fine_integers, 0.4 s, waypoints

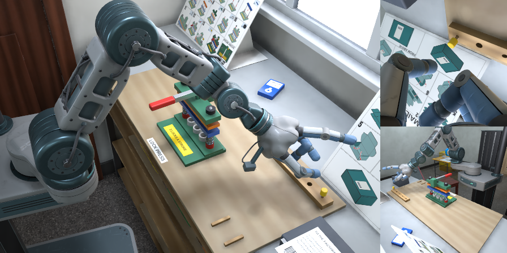R 679 -241 126, 69 -39 -61, 50 87 0, 33, tips 0 -26 157, -23 0 98, 0 26 157, -109 0 149. Base. Camera 217 -793 826, 21 72 -66, 96 -29 -2
67944,-24144,12639,5747,21659,-2821,3313,0,-2609,15717,-2347,0,9809,0,2604,15716,-10872,0,14945,0,0,0

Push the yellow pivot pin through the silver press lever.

70040,-26608,8606,6984,20350,-3907,3330,0,-2692,15715,-2341,0,9840,0,2597,15721,-10840,0,14972,-2,0,1
